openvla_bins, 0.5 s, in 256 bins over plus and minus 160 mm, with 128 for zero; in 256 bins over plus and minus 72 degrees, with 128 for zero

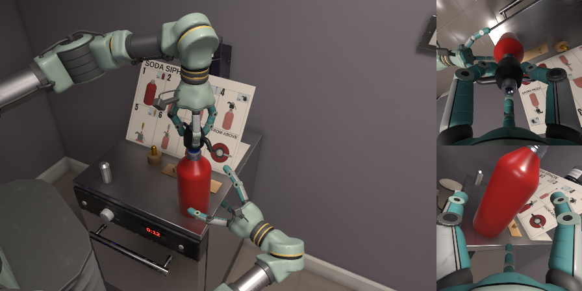R -7 136 850, -69 -47 55, 72 -42 54, 142, tips 0 -82 147, 71 41 147, -71 41 147. L -60 -27 768, -6 78 62, -93 -27 25, 45, tips 0 30 146, 26 -16 146, -26 -16 146. Base. Camera 725, 6 -78 -62

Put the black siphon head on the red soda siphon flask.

128 128 129 128 127 129 255 128 128 128 128 128 128 128 128 128 128 128 128 128 128 128 54 128 128 128 128 129 128 127 130 128 128 128 128
